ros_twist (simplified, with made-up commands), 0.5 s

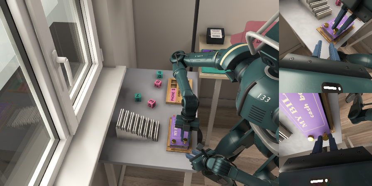R 327 -120 60, 13 21 -97, -86 50 -1, 21. L 341 -23 70, 21 -80 -57, -97 -26 0, 25. Base. Camera 730 650 1161, -17 -72 -68, -96 28 -5

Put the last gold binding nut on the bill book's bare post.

right_twist: {linear: {x: -0.001, y: 0.002, z: -0.016}, angular: {x: 0.00, y: 0.00, z: 0.00}}
right_gripper: {position: 0.010}
left_twist: {linear: {x: 0.000, y: 0.000, z: 0.000}, angular: {x: 0.00, y: 0.00, z: 0.00}}
left_gripper: {position: 0.025}
cmd_vel: {linear: {x: 0.000, y: 0.000}, angular: {z: 0.000}}
